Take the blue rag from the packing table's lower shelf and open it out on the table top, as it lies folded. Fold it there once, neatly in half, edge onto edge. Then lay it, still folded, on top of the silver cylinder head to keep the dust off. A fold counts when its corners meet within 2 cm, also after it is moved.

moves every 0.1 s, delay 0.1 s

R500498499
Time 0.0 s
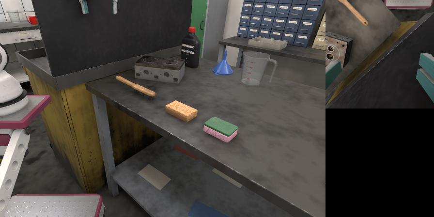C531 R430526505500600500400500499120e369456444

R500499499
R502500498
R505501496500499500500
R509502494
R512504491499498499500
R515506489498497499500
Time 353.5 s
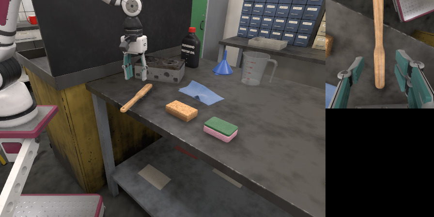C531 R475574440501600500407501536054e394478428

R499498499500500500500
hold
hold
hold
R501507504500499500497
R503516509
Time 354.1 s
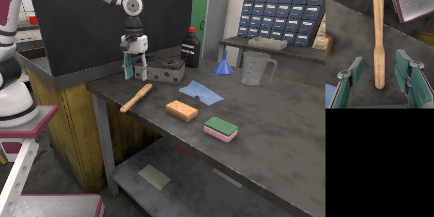C531 R475574440500600500407500536054e395478429

R505524514501499500500
R506529515501498500496
R504533511
R501532505
R500524501
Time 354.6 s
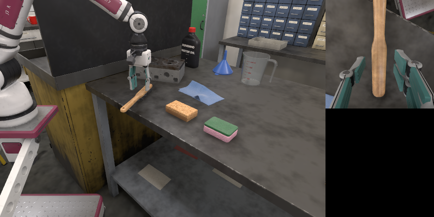C531 R477590447500600500406500534050e403483431

R500513500
R499504500
hold
hold
hold
R501498498500500500488
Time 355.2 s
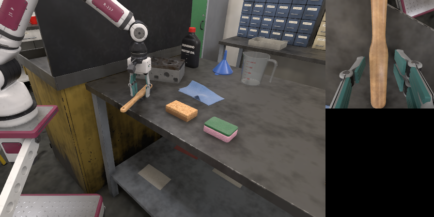C531 R477596447500600500406500534050e406485432

R502498498500500500480
hold
hold
hold
R499499499500500500492
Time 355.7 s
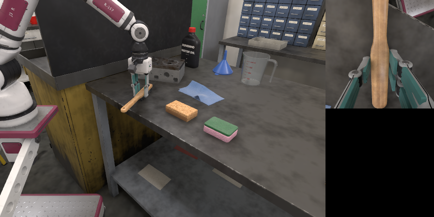C531 R478596447500600500406500534030e407486432

hold
hold
R500498499500500500490
hold
hold
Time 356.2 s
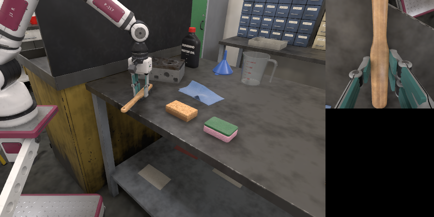C531 R478596447500600500406500534029e407486432

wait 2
R499493499500501499500
R498488500500504499500
R498487501500509500500
R498488503500514500500
R498491504500517500500
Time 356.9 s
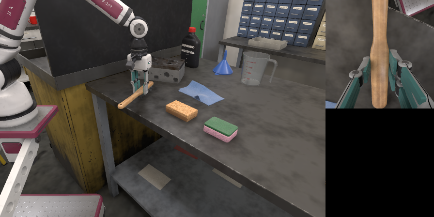C531 R478592447500600500410500543029e405484432

R498494503500517500500
R499496503501517500500
R499496504501518500500
R498496504500517500500
R498496503500517500500
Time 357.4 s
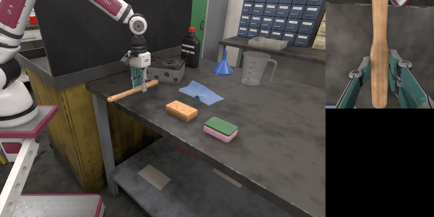C531 R477590450500600500429500570029e403484435

R498496503500517500500
R499497503500517500500e499500502
R499497504500517500500
R498497503500517500500
R498498504500517500500
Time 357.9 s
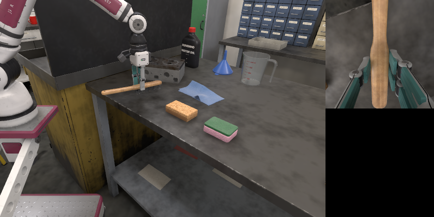C531 R477589452500600500455500589029e402483438

R498498503500517500500
R499498503500517500500
R499498503501517500500
R498499504501517500500
R498499504500517500500
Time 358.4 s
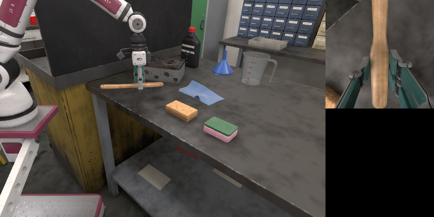C531 R476589454500600500487500599029e402483441

R498498504500517500500
R498498503500517500500
R498499503500518500500
R499500504500517500500
R499500504500517500500
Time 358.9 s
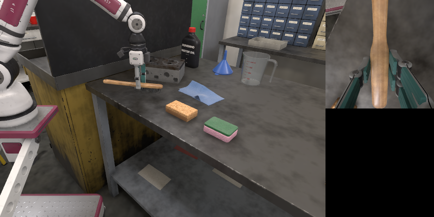C531 R475590457500600500520500598029e401484444

R498499503500517500500
R498500503500517500500
R498500503500517499500
R498501503500517499500
R498501503501517500500
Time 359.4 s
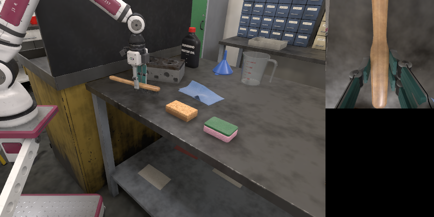C531 R475591459501600500551500586029e400484448

R499502503501515501500
R499503502500512500500
R499506501500508500500
R499506500500504500500
R499503499
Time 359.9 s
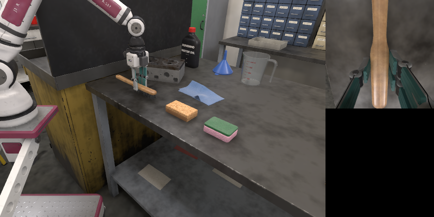C531 R475594461500600500569500572029e401485451

hold
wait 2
R500499499
R500500499
R500500499
R499500499500500500510
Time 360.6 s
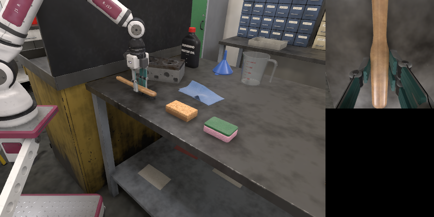C531 R475595461500600500569500572029e402486451

R499499499500500500504
R499499499500500500512
hold
hold
hold
hold
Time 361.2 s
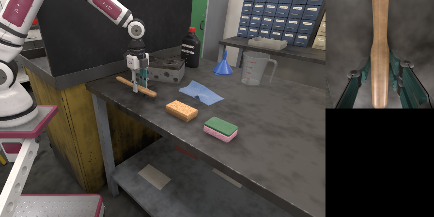C531 R475596461500600500569500572033e402486451

hold
hold
hold
R499498499500500500510
R499496499
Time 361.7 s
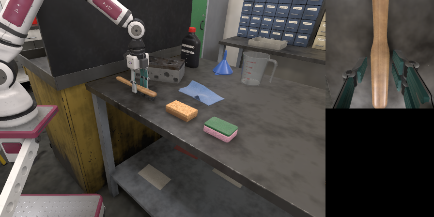C531 R475596461500600500569500572044e402486451

R500493499500500500504
R500484499e495495494
R500474499500499500504
R506466497500495500500
R513465496500490500505
